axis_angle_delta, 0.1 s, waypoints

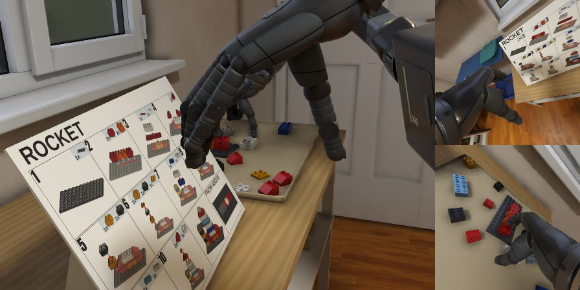R 469 -320 61, -7 3 -100, 95 -30 -7, 82, tips 15 -2 124, 23 96 125, 6 95 124, -10 40 66, -21 39 60. L 397 424 279, 0 0 -100, -100 0 0, 96, tips 15 12 123, 21 -106 124, 4 -106 125, -13 -107 122, -28 -104 102. Base. Camera 400 789 406, 10 -94 -32, -99 -10 -3

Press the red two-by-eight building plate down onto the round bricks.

right position: 0.2 -0.2 0.3; rotation: 0.24 0.97 0.09 2.6; gripper: 8.1; thumb: 0.0 0.0 0.0; index: 0.2 -0.1 0.0; middle: 0.1 0.0 0.2; ring: 0.0 0.0 0.0; little: 0.0 0.0 0.0
left position: 0.2 -0.1 0.0; rotation: 0.71 0.70 0.03 0.1
base: 0.0 0.0 0.0
